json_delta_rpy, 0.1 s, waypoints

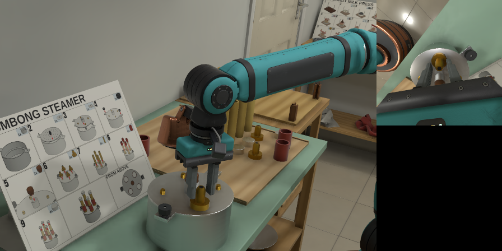R 409 584 965, 0 0 -100, 52 85 0, 35. Camera -23 1442 1514, 45 -81 -39, -86 -51 7

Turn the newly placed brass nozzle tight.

{"arm": {"position": {"x": 0.5, "y": 0.4, "z": 0.0}, "rotation": {"roll": 0.0, "pitch": 0.0, "yaw": 21.3}}}
